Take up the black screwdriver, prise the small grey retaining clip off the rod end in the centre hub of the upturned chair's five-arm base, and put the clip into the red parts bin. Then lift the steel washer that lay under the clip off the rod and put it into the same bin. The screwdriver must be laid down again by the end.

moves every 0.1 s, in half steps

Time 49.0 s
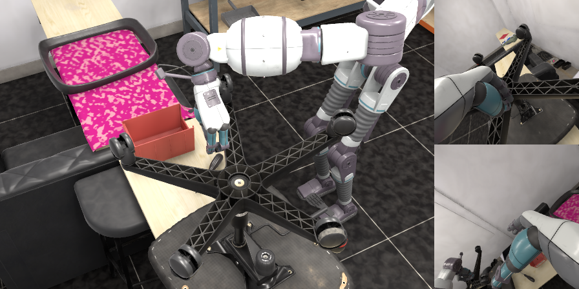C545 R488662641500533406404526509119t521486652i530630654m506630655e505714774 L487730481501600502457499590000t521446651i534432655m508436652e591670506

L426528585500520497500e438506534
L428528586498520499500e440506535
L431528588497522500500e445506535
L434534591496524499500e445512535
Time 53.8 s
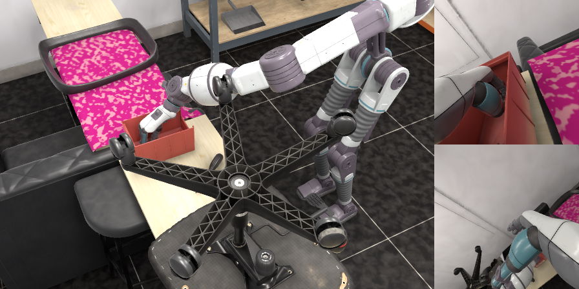C545 R488662641500533406404526509119t521486652i530630654m506630655e505714774 L426838588487599495575513564000t521446651i534432655m509436652e542730558

L500500500t500512502i500492501m500490502
Lt500513502i500492500m500490502
hold
Li500498500
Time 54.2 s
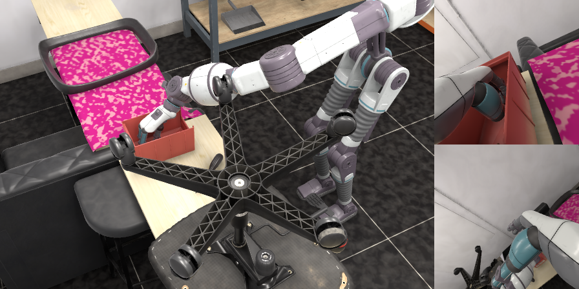C545 R488662641500533406404526509119t521486652i530630654m506630655e505714774 L426838588487599495575513564012t521458653i534425655m509425654e542730558

Lt500501500
L500494500i500501500
L503464500
L506430499e501452468
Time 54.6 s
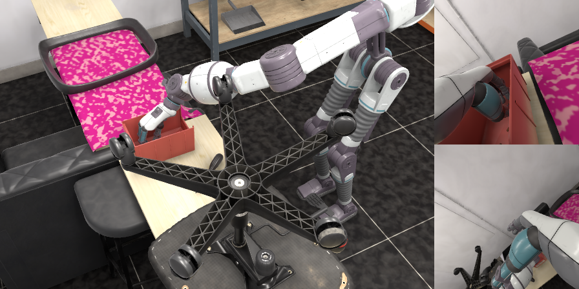C545 R488662641500533406404526509119t521486652i530630654m506630655e505714774 L427833588486599495575513564014t521459653i534425655m509425654e542729557

L507410500e501438464
L510412503e503440468
L509412501e505442469
L509410501500498497500e504440474
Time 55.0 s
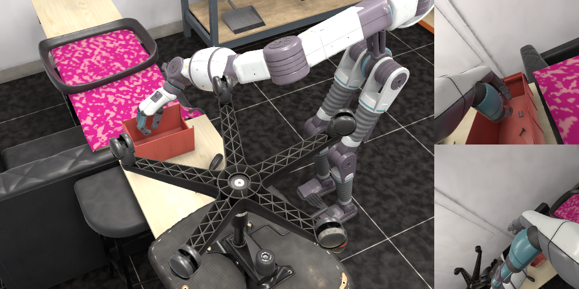C545 R488662641500533405404526509119t521486652i530630654m506630655e505714774 L428815588486599495575514564014t521459653i534425655m509425654e543716549

L514404508497492493500e499438487
L517394510496482492500e493434500
L523390492494474491500e494432501
L530402465494470488500e502440494
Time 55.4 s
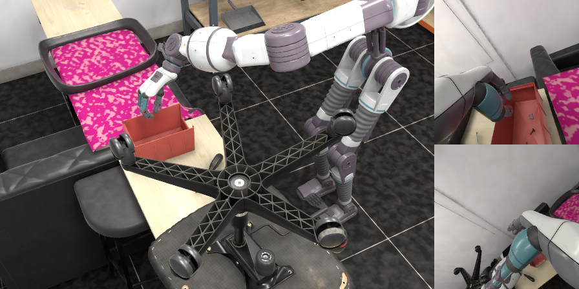C545 R488662641500533406404526509119t521486652i530630654m506630655e504715774 L433794587492599491566513574014t521459653i534425655m509425654e543704547

L529406439494472488500e510442483
L530414428495474489500e518446476
L531424419497476490500e522454466
L528422417499480492500e527454463
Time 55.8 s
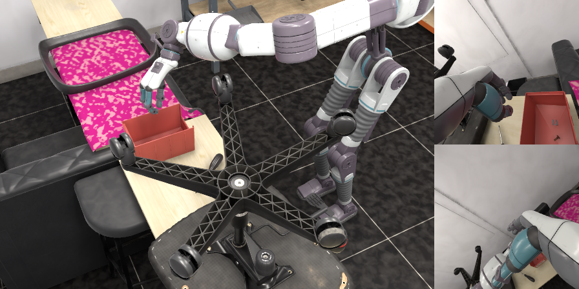C545 R488662641500533405404526509119t521486652i530630654m506630655e505715774 L439776572499599487553511584014t521459653i534425655m509425654e547692542

L529428412499482492500e532458459
L530430411499482494500e536460460
L531432409501484496500e540462458
L532434405501486496500e544466456
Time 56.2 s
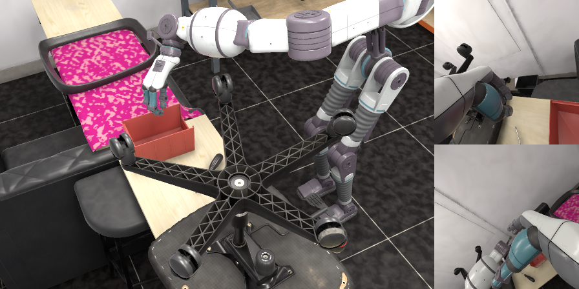C545 R488661641500533405404526509119t521486652i530630654m506630655e505714774 L445764556503599488544510589014t521459653i534425655m509425654e554684533

L533438403504488495500e546470454
L535442404505488496500e548472454
L535442404504488498500e553472454
L537444404504490498500e554476455
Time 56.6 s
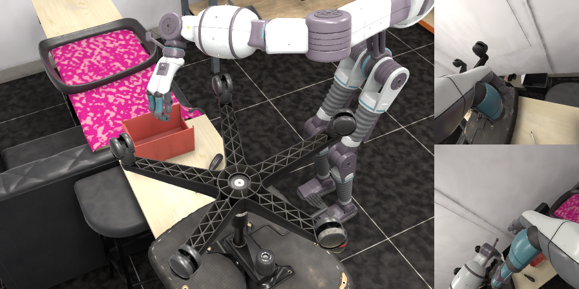C545 R488662641500533405404526509119t521486652i530630654m506630655e505715774 L453750534507599491536506593014t521459653i534425655m509425654e564678523

L542448404506492499500e558478453
L546450402507492500500e564482452
L549456402507494500500e567486452
L552456404506494502500e570486454
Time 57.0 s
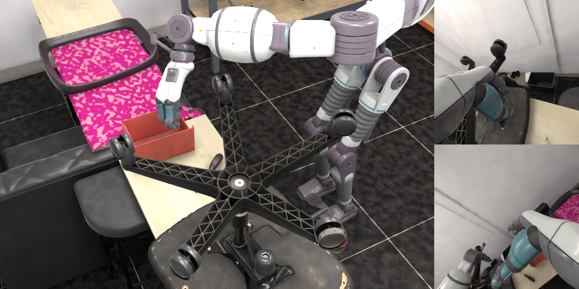C545 R488661641500533405404526509119t521486652i530630654m506630655e505714774 L463740514507600497531501595014t521459653i534425655m509425654e578674513

L558466406504496501500e572492456
L562462407506496502500e579492456
L567468408e579494459
L572472411504496501500e583498461
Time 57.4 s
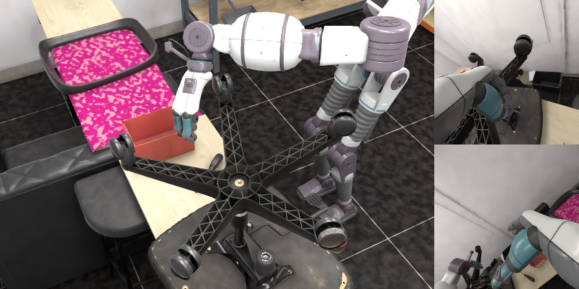C545 R488662641500533405404526509119t521486652i530630654m506630655e505715774 L476733495506600500529498596014t521459653i534425655m509425654e593673504

L572470414503498502500e580500464
L573472412503498502500e582498468
L575476413502498501500e580502471
L574474415499496502500e576500476
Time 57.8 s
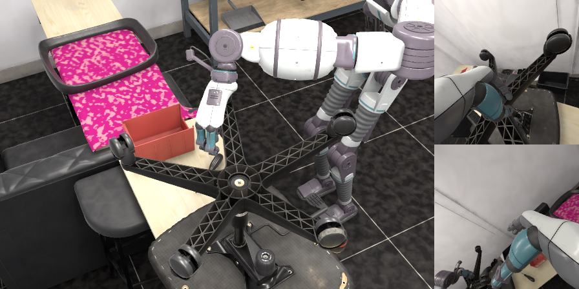C545 R488662641500533405404526509119t521486652i530630654m506630655e505715774 L491727477504600502527497596014t521459653i534425655m509425654e610673497

L571476418
L567480420
L556494429500498500500
L544510443
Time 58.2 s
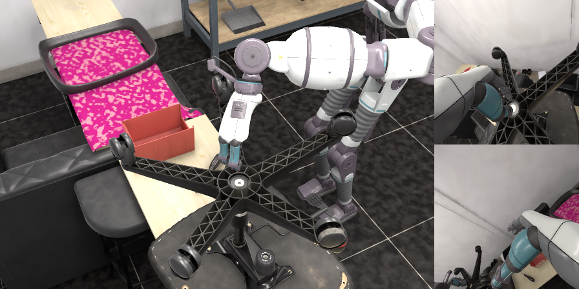C545 R488661641500533405404526509119t521486652i530630654m506630655e505715774 L503724463503600502526498597014t521459653i534425655m509425654e624675493

L523512468e525502496
L508504489e513496499
hold
hold
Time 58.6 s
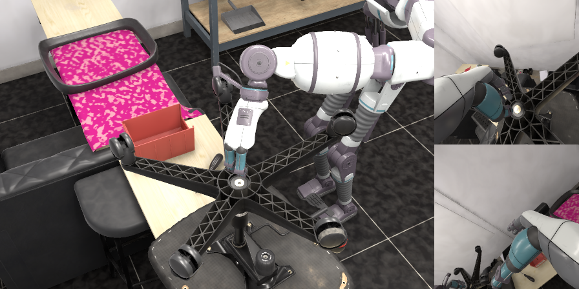C545 R488662641500533406404526509119t521486652i530630654m506630655e504715774 L506726458503600502525498597014t521459653i534425655m509425654e627675492

hold
hold
L500502497
L498500499
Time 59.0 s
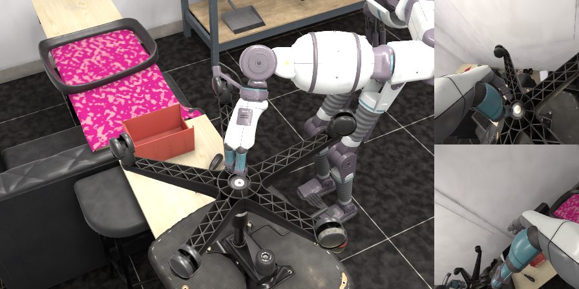C545 R488662641500533406404526509119t521486652i530630654m506630655e504715774 L506726458503600502525498597014t521459653i534425655m509425654e627675492

hold
L499498502499500502500
L500500500
hold
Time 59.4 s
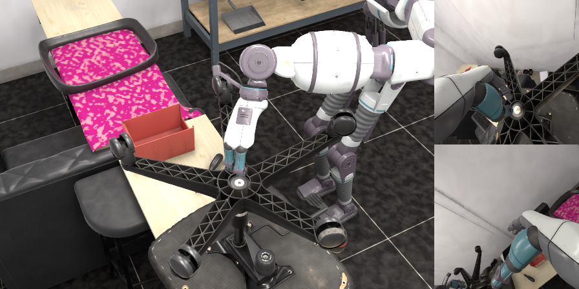C545 R488662641500533406404526509119t521486652i530630654m506630655e504715774 L505725459503600501525498597014t521459653i534425655m509425654e627675492

L500506500t500497500i500504500m500503500
L500514500t500497499i499502499m500502499
L500528500t501488497i499506498m500506498
L500538500t500499500i500501500m500502500
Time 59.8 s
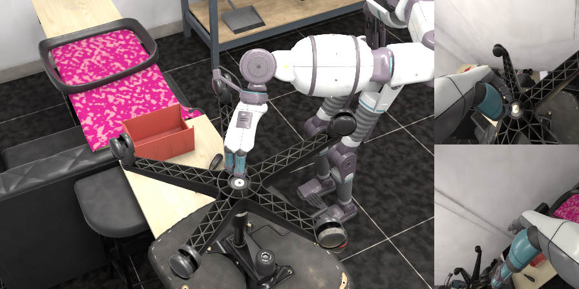C545 R488662641500533406404526509119t521486652i530630654m506630655e504715774 L506729459503600501526498597002t522452652i533430653m509429653e627676492

L503544500t500496499i500502500m500502500
L503544500t501488496i499506498m500506498
L501538498t500504501i500499500m500499500
L500524500t500498500i500501500m500502500
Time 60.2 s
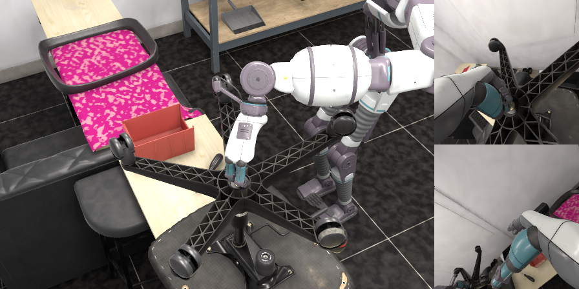C545 R488662641500533406404526509119t521486652i530630654m506630655e504715774 L506738458503600501526498597000t522450651i533431653m509431653e627680491

L500516500t499508503i501497502m500497502e500498500
L502514501m500498501
L500512500
L500508500i500499500
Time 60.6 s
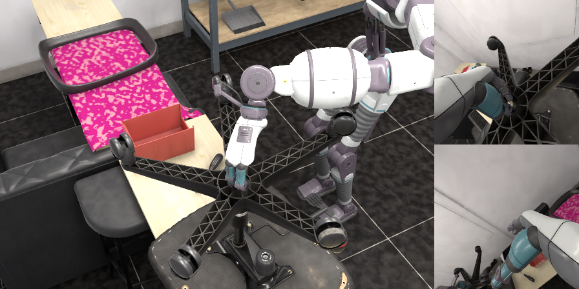C545 R488662641500533405404526509119t521486652i530630654m506630655e504715774 L506740458503600501525498597005t521455653i534430655m509429654e628680491

L500506500
L500506500
Lm500499501
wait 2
Lt500496500i500503500m500502500
Lt500495500i500505500m500504500
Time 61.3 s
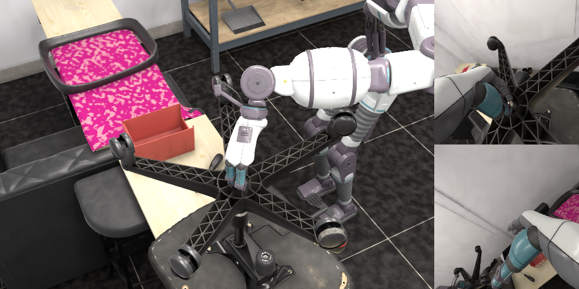C545 R488662641500533406404526509119t521486652i530630654m506630655e504715774 L506740459502600501525499597003t521454653i534430655m509430654e628680491

Lm500504500
Lt501500500i500505500m500504501
Lt501495499i499503499m500500499
Lt501493498m500500499
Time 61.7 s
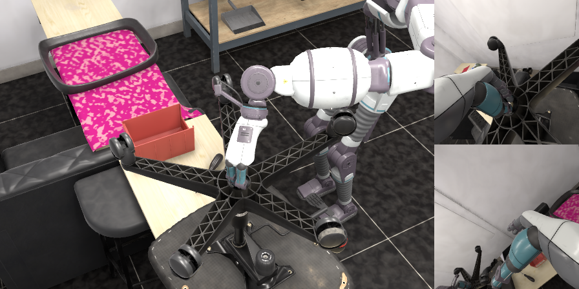C545 R488662641500533406404526509119t521486652i530630654m506630655e504715774 L506740458502600501525499597000t521453654i534433655m509434654e628680491

Li499502498
L501506498t501493498i500503499m500502500
L504506495
hold
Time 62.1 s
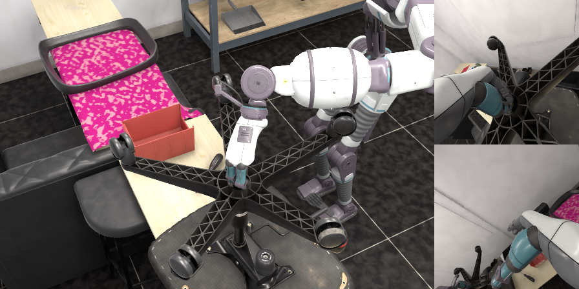C545 R488662641500533405404526509119t521486652i530630654m506630655e504715774 L506740459502600501526498597000t521450653i534434654m509435654e628680491

L504506495i499503499
hold
hold
hold
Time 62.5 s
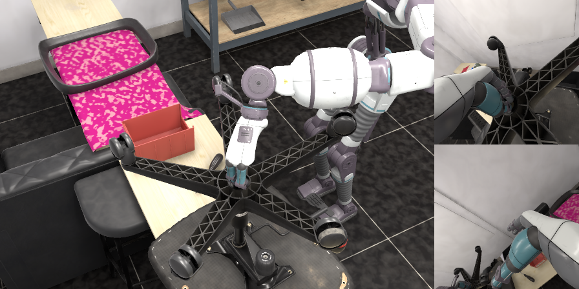C545 R488662641500533405404526509119t521486652i530630654m506630655e504715774 L506740459502600501526498597000t521450653i534434654m509435654e628680491

hold
L504504495
hold
L502502497
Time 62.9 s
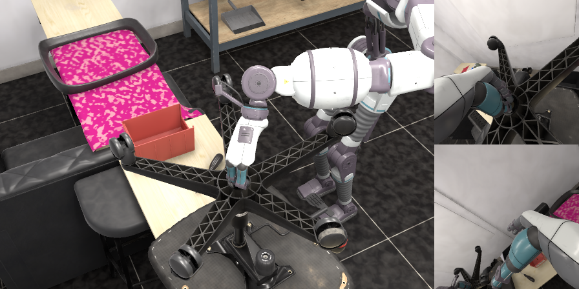C545 R488662641500533405404526509119t521486652i530630654m506630655e504715774 L506740458502600501526498597000t521450653i534434655m509435654e628680491

hold
hold
L498500499
L496500499
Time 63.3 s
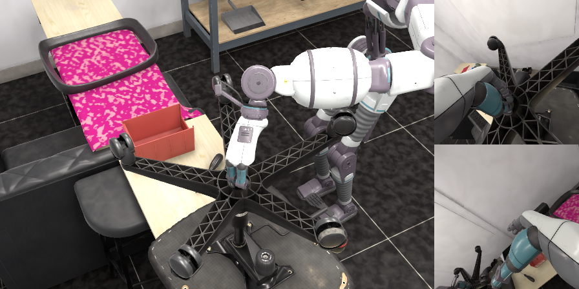C545 R488662641500533406404526509119t521486652i530630654m506630655e504715774 L506740458503600501526498597000t521450653i534434654m509435654e628680491

L494500501
L494500501
hold
hold
